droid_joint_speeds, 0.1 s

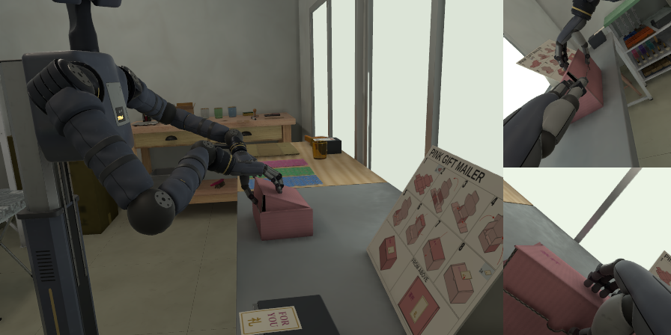R joints 35 23 -69 115 -13 -79 67, 509 -3 108, 39 5 -92, 91 13 39, 60, tips 15 11 124, 21 86 125, 4 86 125, -12 84 122, -28 84 109. L joints 28 67 -52 95 129 -47 -85, 451 259 66, 9 -33 -94, -26 90 -34, 30, tips 56 -104 75, 27 -143 96, 4 -154 102, -18 -145 98, -40 -123 85. Torso joints 737. Base. Camera 445 -1100 442, 2 97 -22, 100 -4 -6

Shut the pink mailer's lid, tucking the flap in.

[0.12, 0.03, -0.11, 0.00, 0.30, -0.13, 0.06, 0.21, 0.000, -0.036, 0.001, 0.000, 0.053, 0.000, 0.009, 0.044, -0.001, 0.000, 0.029, 0.000, -0.001, 0.028, -0.010, 0.00, 0.00, 0.00, 0.00, 0.00, 0.00, 0.00, 0.69, 0.000, 0.000, 0.000, 0.000, 0.000, 0.000, 0.000, 0.000, 0.000, 0.000, 0.000, 0.000, 0.000, 0.000, 0.000, 0.001, 0.000, 0.000, 0.00]
